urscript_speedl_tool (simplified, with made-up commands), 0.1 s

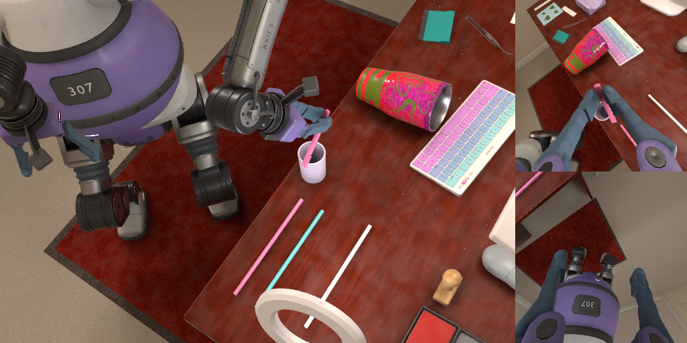R -433 772 515, 0 100 0, -98 0 -18, 100. L -1 851 613, 61 71 36, 49 2 -87, 8. Camera 1073, -11 85 51, 99 13 0

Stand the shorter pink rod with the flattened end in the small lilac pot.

right: speedl(in_tool([0.000, 0.000, 0.000, 0.00, 0.00, 0.00]), a=5)
right: rq_move(0)
left: speedl(in_tool([0.007, -0.071, 0.004, -0.22, 0.67, 0.14]), a=5)
left: rq_move(239)
